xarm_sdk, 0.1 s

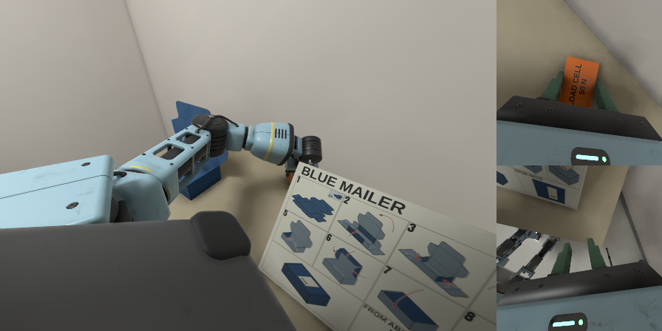R 366 -214 265, 24 9 -97, 74 -66 12, 31. L 640 443 34, 29 41 -87, 82 -58 0, 55. Base. Head 59 36. Camera 181 75 479, 42 69 -59, 86 -52 0
right.set_servo_cartesian([366.1, -213.9, 265.5, 172.8, -12.9, 49.9])
right.set_gripper_position(236)
left.set_servo_cartesian([639.7, 443.4, 33.5, 179.9, -30.1, 54.7])
left.set_gripper_position(426)
base.move(0.0, 0.0, 0.0)
head.move(58.8, 35.9)

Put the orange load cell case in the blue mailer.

right.set_servo_cartesian([366.2, -214.1, 265.4, 172.8, -12.9, 49.9])
left.set_servo_cartesian([637.9, 443.3, 43.2, 179.8, -30.1, 54.7])
left.set_gripper_position(351)
base.move(0.0, 0.2, 0.0)
